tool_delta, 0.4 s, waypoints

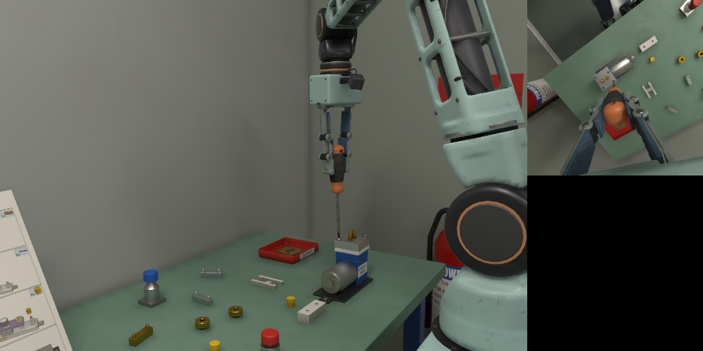R 150 136 978, 1 100 0, -82 1 -58, 30. Base. Camera 402, 0 16 99, 100 2 0

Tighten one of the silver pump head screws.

R502501498499500438491 B500500500
